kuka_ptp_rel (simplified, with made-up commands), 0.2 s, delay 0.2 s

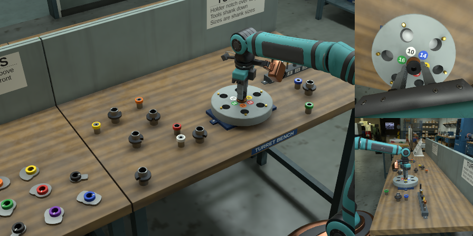R joints -12 -5 106 0 78 158, 595 110 85, 1 0 -100, 56 -83 1, 34. Base. Camera -675 1038 1102, 72 -37 -59, -47 -88 -3

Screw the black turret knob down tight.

PTP_REL {A1 0.04, A2 0.03, A3 0.00, A4 0.01, A5 0.01, A6 -5.89}
GRIP(45.9)
